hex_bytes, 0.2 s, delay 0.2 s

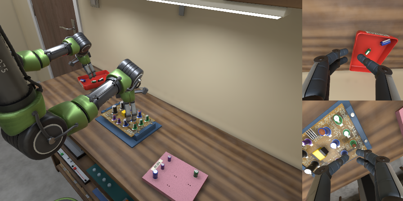R -89 539 677, 3 100 -9, 34 -9 -94, 17, tips 0 -17 145, 12 16 147, -12 17 147. L -349 534 1060, 14 98 15, -63 -3 78, 22, tips 0 20 145, 12 -19 146, -12 -19 146. Base. Camera 1415, 0 56 83, 100 -1 0

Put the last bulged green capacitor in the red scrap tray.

8FB94E82280B80699DDDE80080080080080080080080080081D52C8008138367D2D2A800800800800800800800800800800800800
